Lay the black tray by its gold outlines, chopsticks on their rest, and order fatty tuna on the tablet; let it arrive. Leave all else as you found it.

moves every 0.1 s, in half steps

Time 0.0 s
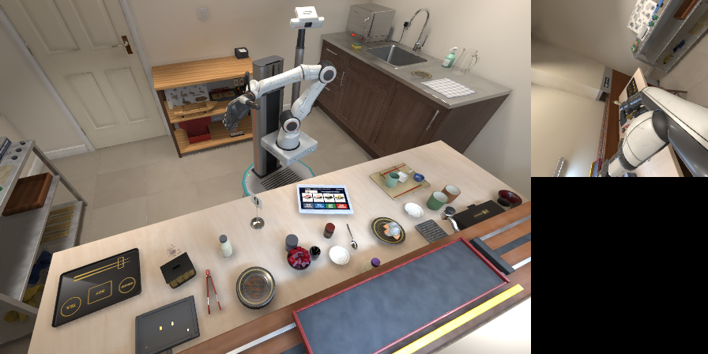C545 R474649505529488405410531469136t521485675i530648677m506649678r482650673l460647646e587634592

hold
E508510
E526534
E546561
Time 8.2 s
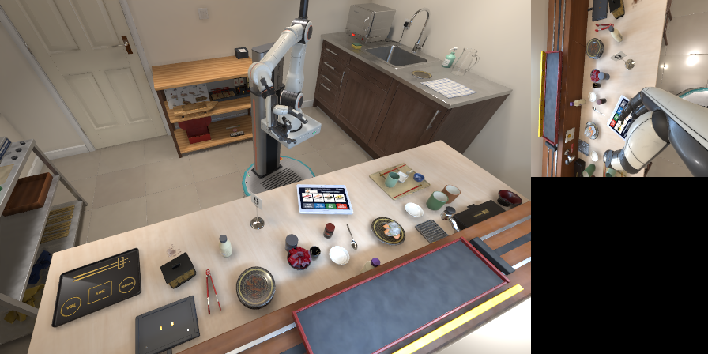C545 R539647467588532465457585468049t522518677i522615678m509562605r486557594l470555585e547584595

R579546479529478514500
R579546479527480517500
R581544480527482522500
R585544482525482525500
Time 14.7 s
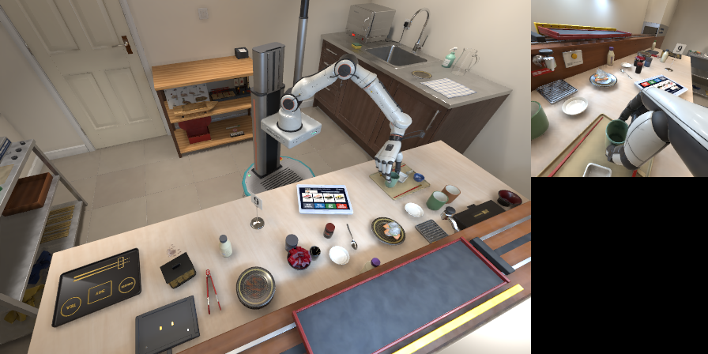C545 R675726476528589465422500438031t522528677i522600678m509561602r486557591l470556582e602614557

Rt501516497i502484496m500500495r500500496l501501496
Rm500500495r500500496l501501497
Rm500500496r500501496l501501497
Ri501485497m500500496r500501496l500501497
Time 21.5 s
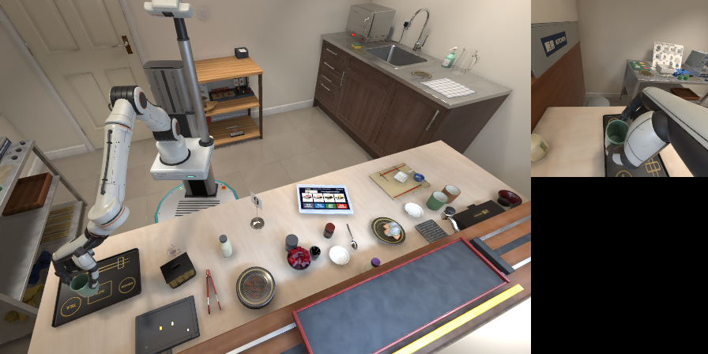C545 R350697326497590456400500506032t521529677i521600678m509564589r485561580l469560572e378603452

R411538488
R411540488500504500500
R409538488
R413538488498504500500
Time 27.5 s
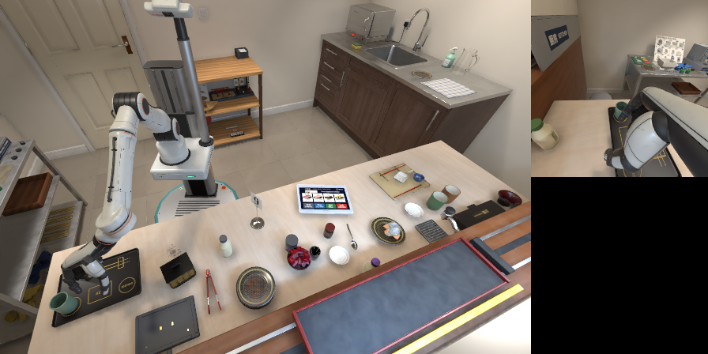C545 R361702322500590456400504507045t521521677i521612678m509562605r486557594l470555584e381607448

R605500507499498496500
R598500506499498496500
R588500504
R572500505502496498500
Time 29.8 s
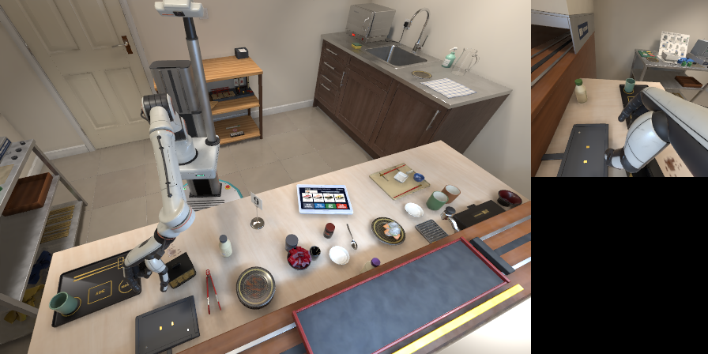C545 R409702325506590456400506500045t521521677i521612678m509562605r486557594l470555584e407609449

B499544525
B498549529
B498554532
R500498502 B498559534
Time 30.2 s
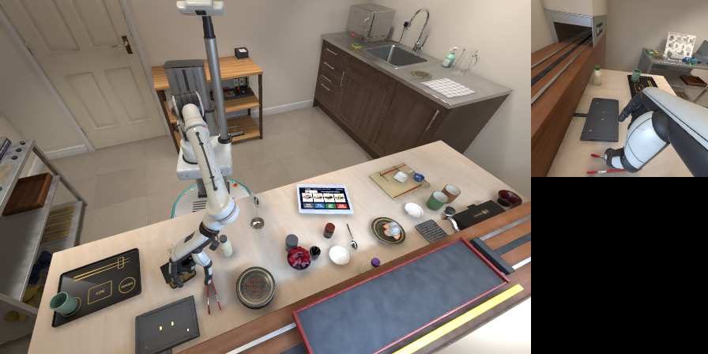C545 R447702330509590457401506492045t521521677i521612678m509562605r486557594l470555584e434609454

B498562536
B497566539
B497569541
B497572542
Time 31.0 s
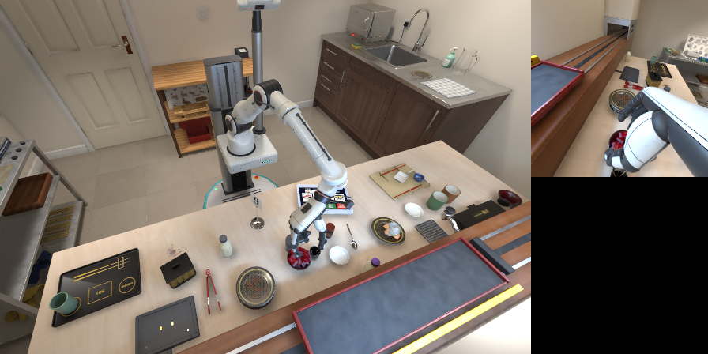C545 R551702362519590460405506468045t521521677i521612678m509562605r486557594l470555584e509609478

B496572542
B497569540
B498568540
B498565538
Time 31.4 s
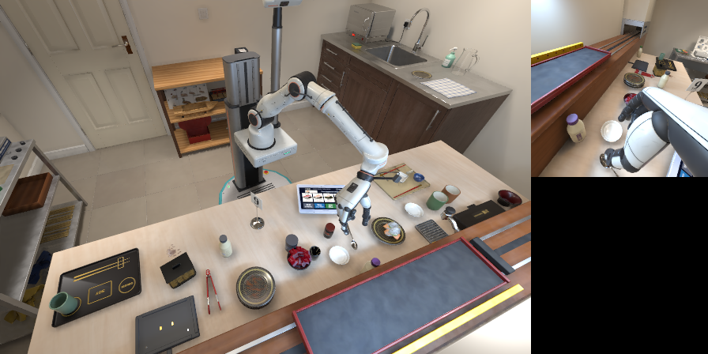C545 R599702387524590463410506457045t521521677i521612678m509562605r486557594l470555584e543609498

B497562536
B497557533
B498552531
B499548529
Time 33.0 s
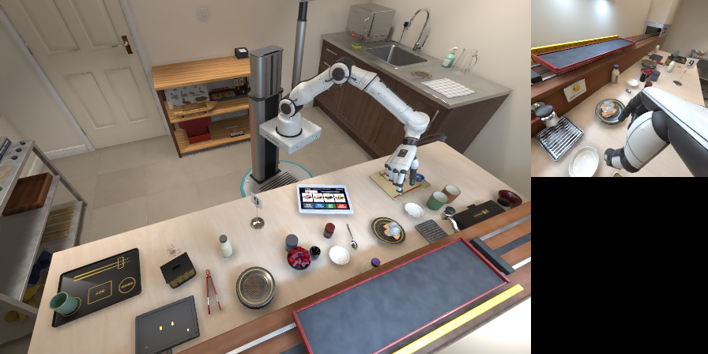C545 R667702438531590468420506441045t521521677i521612678m509562605r486557594l470555584e591609535

R532498533
R551498551497500501500t500498500
R565498563
R572498570497498501500
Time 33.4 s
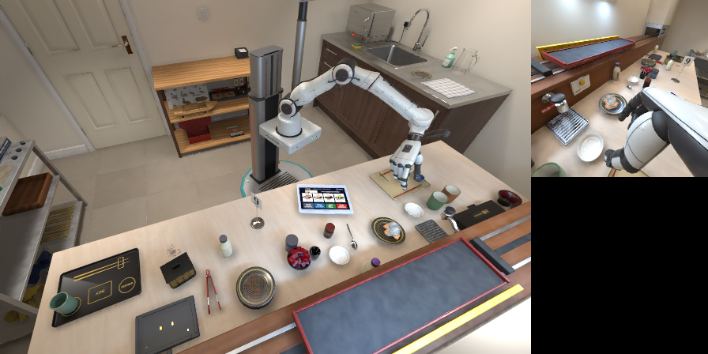C545 R678702447530589467420505441047t521519677i521614678m509562605r486557594l470555584e597612539

R577498575
R578500576499498502500
R578500573497498501500
R576500572
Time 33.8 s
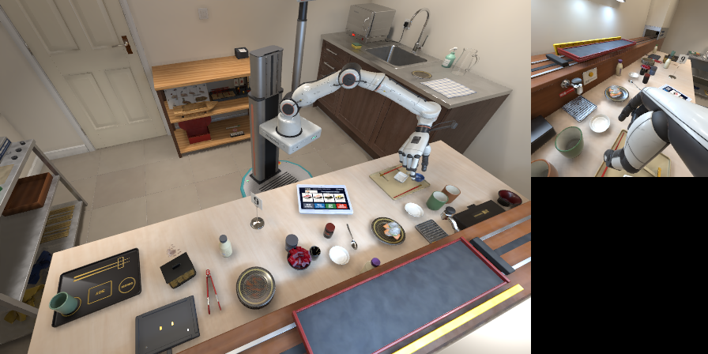C545 R695702463529589466420503440047t521519677i521614678m509562605r486557594l470555584e606620545

R579498574498498499500
R578498573497498501500
R576502572
R564520561498498499500
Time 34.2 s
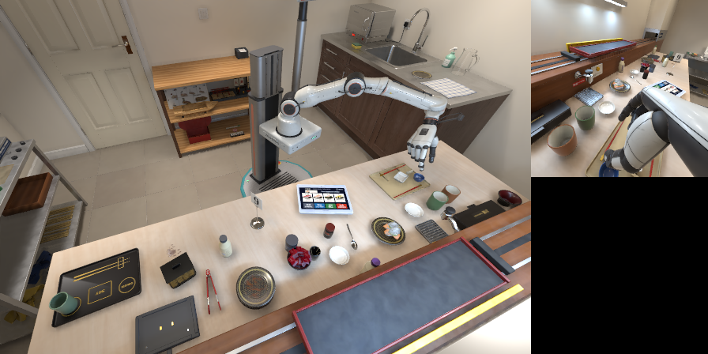C545 R712702480528589464420501440047t521519677i521614678m509562605r486557594l470555584e617635551

R546542543498496499500
R525568524498496499500
R508580507498498499500
R498576499498498499500
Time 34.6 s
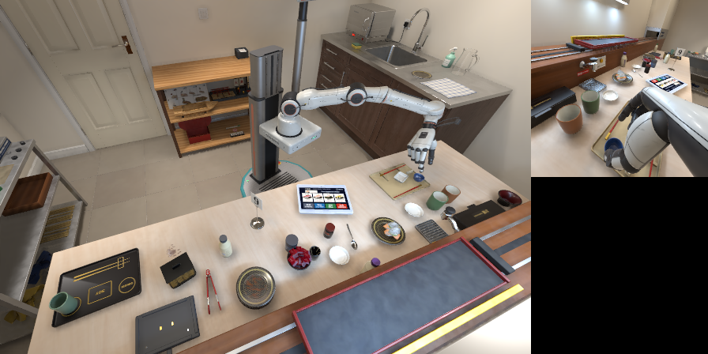C545 R719713486528589464421500439048t521519677i521614678m509562605r486557594l470555584e623649554

R497564498
R497546498
R497534498
R497516501
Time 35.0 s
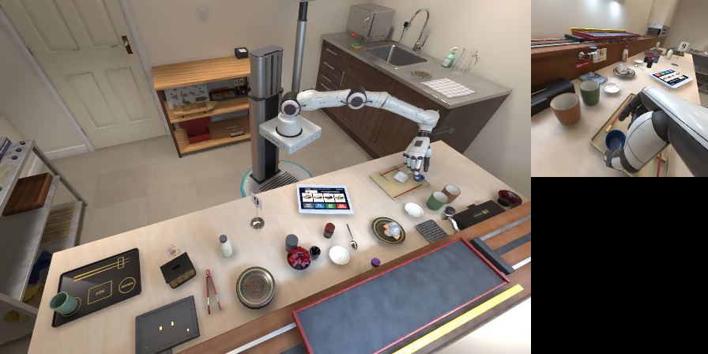C545 R719726486529588463421500438048t521519677i521614678m509562605r486557594l470555584e624652553

hold
R497496501500500500500
hold
hold
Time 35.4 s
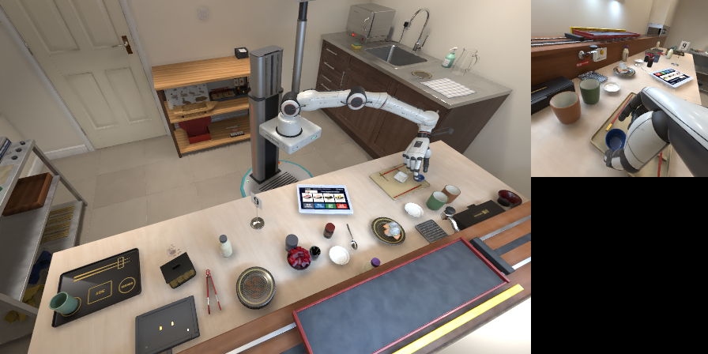C545 R719728486529588463422500438048t521519677i521614678m509562605r486557594l470555584e624653554

R496512502
R497526505
R499528506
R498518503
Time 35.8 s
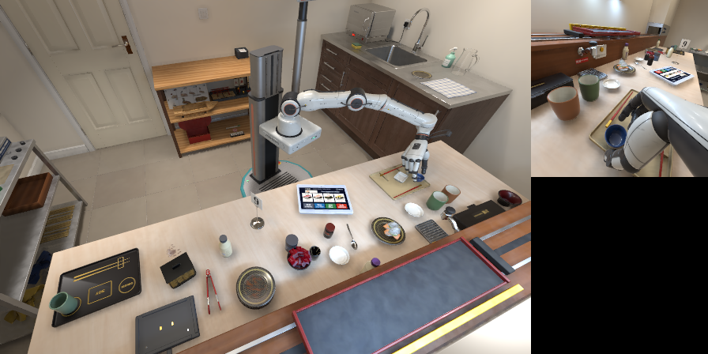C545 R719732487529588463421500438048t521519677i521614678m509562605r486557594l470555584e625655554

R497510501
hold
hold
hold
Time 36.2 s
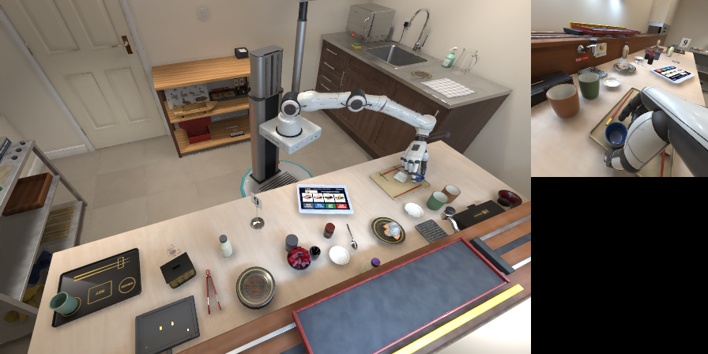C545 R719734487529588463422500438048t521519677i521614678m509562605r486557594l470555584e625656554

hold
Rt500504500i500497500
Rt500506500i500495500
Ri500494500
Rt500504500i500494500
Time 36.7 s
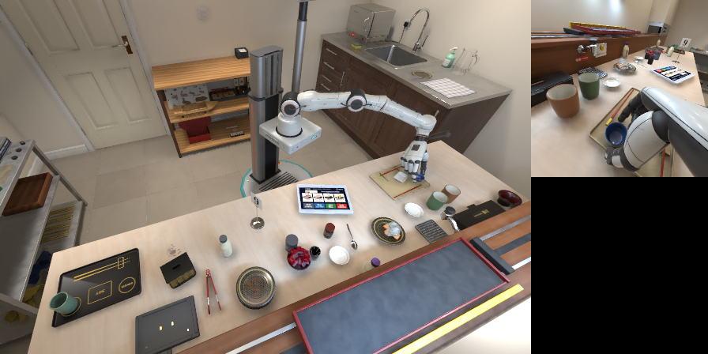C545 R719734487529588463422500438040t521524677i521609678m509562605r486557594l470555584e625656554

Rt500504500i500494500
Rt500504500i500494500
Rt500504500i500494500
Rt500505500i500493500
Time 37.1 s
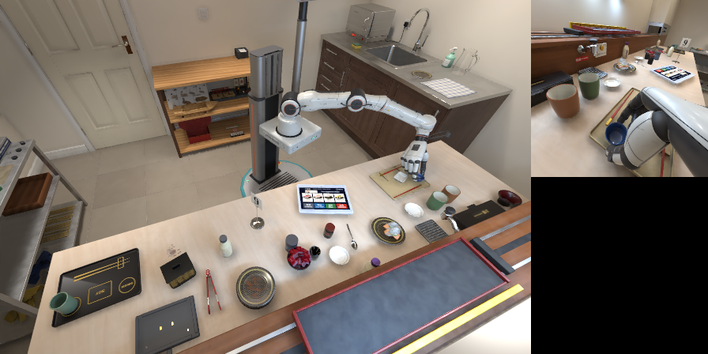C545 R719734487529588463422500438032t521529677i521602678m509562605r486557594l470555584e625656554

Rt500505500i500493500
Rt500503500i500496499
Rt501507499i501492498m500500497r500501497l500501497
Rt501511498i502488497m500499495r500500496l501500496
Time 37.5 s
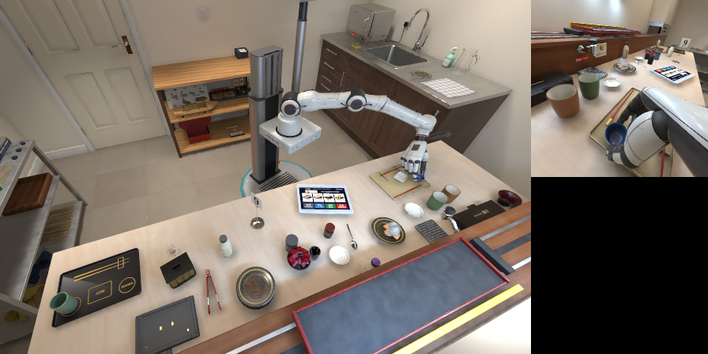C545 R719734487529588463422500438030t521529677i521600678m509562604r486557593l470556584e625656554

Rt501512498m500500495r500500496l501501496
Rt501513498i501487498m500500495r500500496l501501496
Rm500500496r500501496
Rm500500496r500501496l500501497
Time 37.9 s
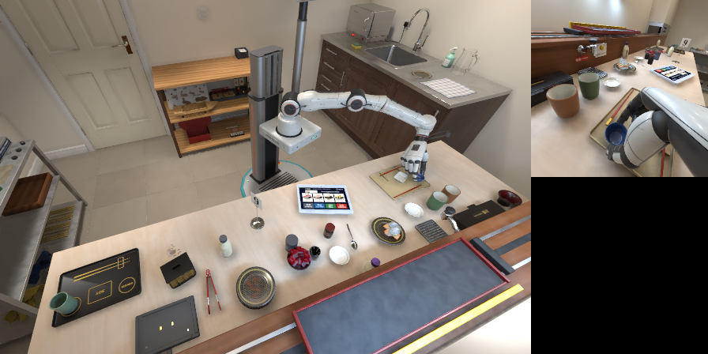C545 R719734487529588463422500438029t521530677i521599679m509562597r486557587l470557578e625656554

Rm500500496r500501496l500501497
R497494501m500500496r500501496l500501497
R496478500m500500496r500501496l500501497
R495458497
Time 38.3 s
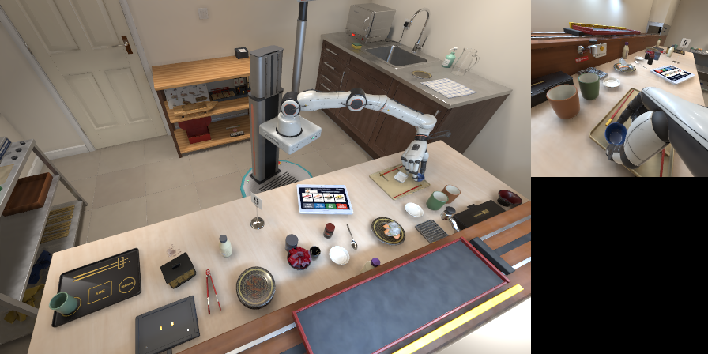C545 R719734487529588463422500438029t521530677i521599679m510562593r486558583l470558575e625655554

R481438484500502500500m500501497r499502498l500501498
R466430471500504500500
R447436453500506500500
R431446439500506500500
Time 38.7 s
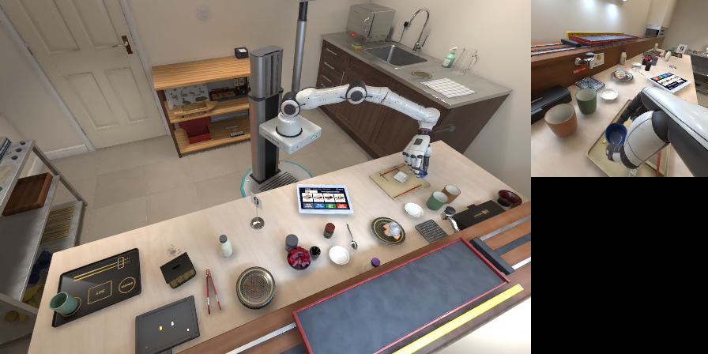C545 R712720481528588462420500440030t521530677i521599679m510563589r486560580l469560572e620641551

R422454431500508500500
R420456430500508500500
R422458431501508503500
R421456428501510503500
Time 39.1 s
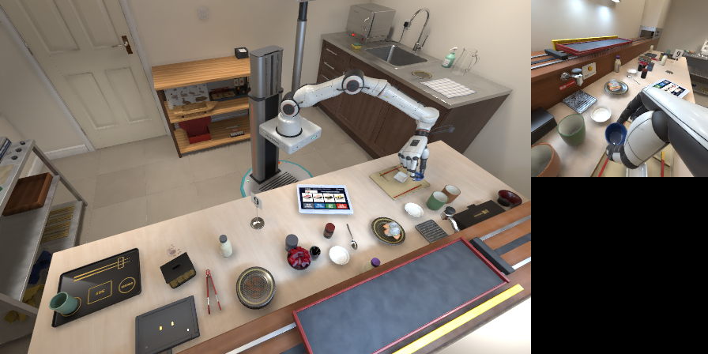C545 R696710465527588461417500444030t521530677i521599679m510563589r485560580l469560572e611626545

R424458432500510500500
R422458431500508500500
R424460432499508502500
R427460432499508502500
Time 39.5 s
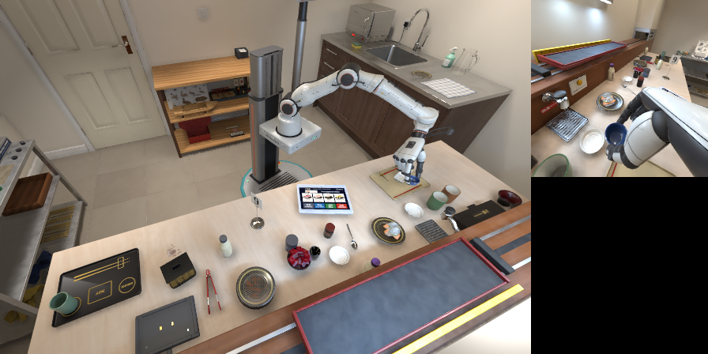C545 R679702450524588460414500449030t521530677i521599679m510563589r485560580l469560572e601617540

R434464438499506502500
R441468447499506502500
R451474457
R463480469500504500500
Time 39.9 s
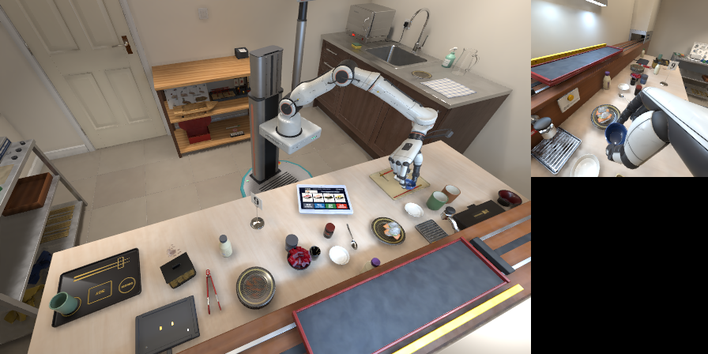C545 R667696438523588459413500451030t521530677i521599679m510563589r485560580l469560572e595612536

R478488482
R491494495
hold
hold
hold
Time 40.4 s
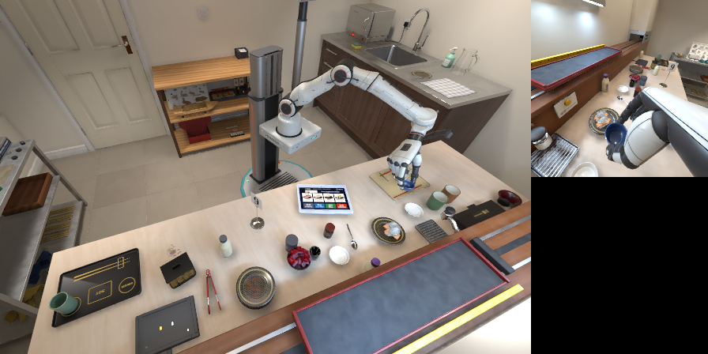C545 R664694436522588459412500453030t521530677i521599679m510563589r485560580l469560572e594612535

B500495496
B500487489
R495498497500500500500 B500477480
B500468472
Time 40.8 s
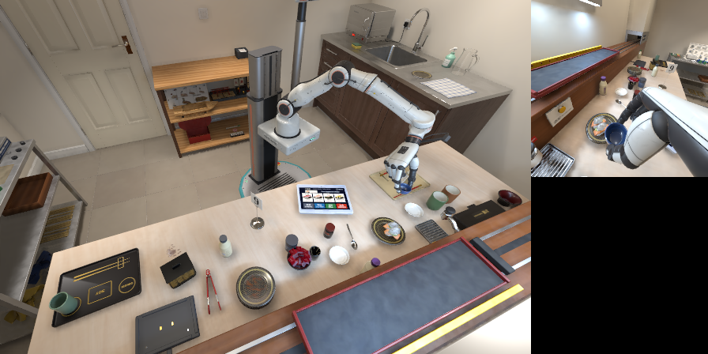C545 R656694428520588458410499456030t521530677i521599679m510563589r485560580l469560572e588612530

B499460464
B498453458
B498447452
B498440446
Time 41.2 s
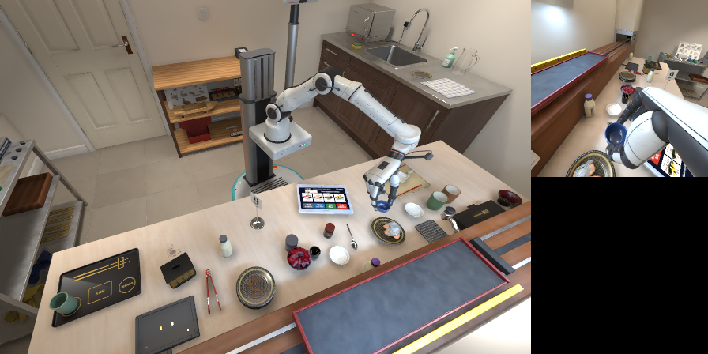C545 R620694402515588456406499467030t521530677i521599679m510563589r485560580l469560572e566612511

B497436442
B497433439
B497431437
B497430437
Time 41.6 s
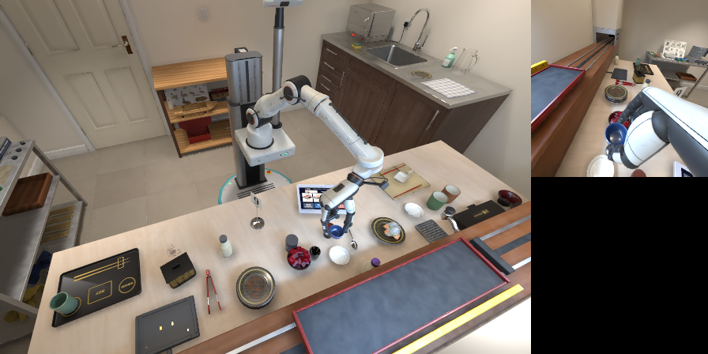C545 R562694371507588454401500485030t521530677i521599679m510563589r485560580l469560572e529612489

B496431438
Rt500513497m500501500r500501499 B496433439
B497437443
B498441446
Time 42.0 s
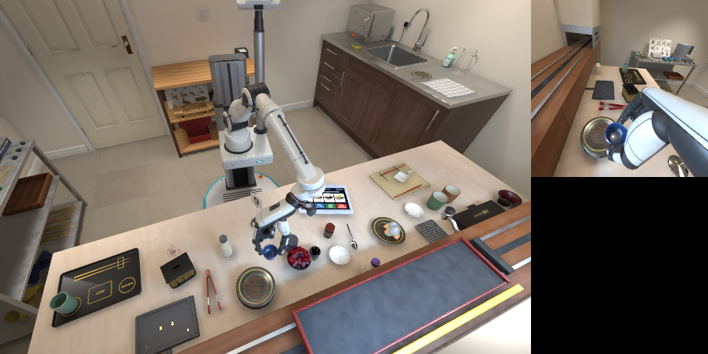C545 R499694352499589454400500503030t521530676i521599679m509564589r486561580l469560572e488612474

B498446451
B499453457
B499461464
B499469471
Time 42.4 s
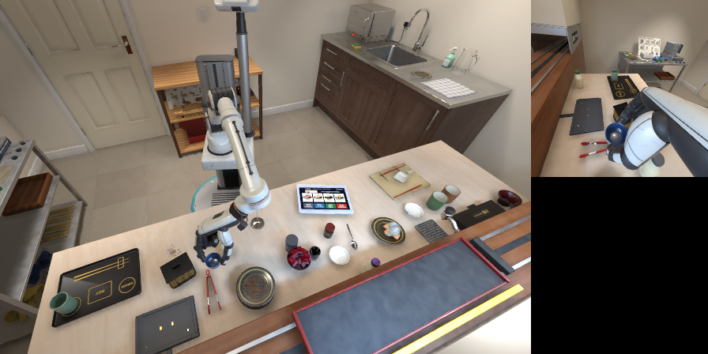C545 R452694345493589454401500516030t521530676i521599679m509564589r486561580l469560572e457612467

B500477480
B500486488
hold
hold
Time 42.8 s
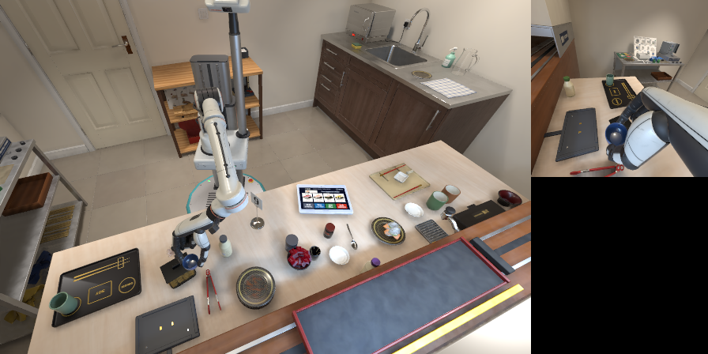C545 R437694344491589454402500520030t521530676i521599679m509564589r486561580l469560572e447612466

hold
hold
R476494500
R451492500500502500500
